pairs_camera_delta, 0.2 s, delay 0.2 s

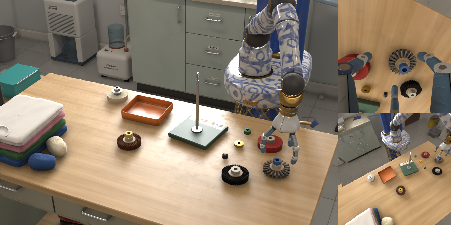R 389 131 1771, -3 88 47, -60 37 -71, 111, tips 0 -63 147, 55 32 147, -55 32 147. Base. Camera 1105, -2 -86 -52

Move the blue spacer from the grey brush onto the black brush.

position x=-16 y=+5 z=-23 rotation rx=+2.9 ry=+1.2 rz=-2.0 grip=-32 thumb thumb_x=+0 thumb_y=+11 thumb_z=+0 index index_x=-16 index_y=-9 index_z=+0 middle middle_x=+16 middle_y=-10 middle_z=+0 | base forward=+0 left=+0 turn_left=+0.0
